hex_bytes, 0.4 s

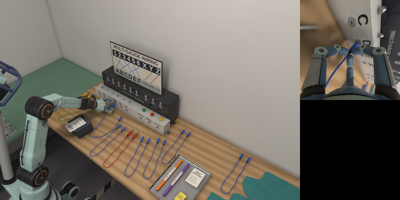R -302 1144 1281, 60 60 53, 79 -57 -25, 11, tips 0 -13 133, 12 7 133, -12 7 133. Base. Camera 1186, -2 65 76, 100 3 0

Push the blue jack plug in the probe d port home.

800800800800800800FFF8008477E87EF7F37E78357E97E5800800800
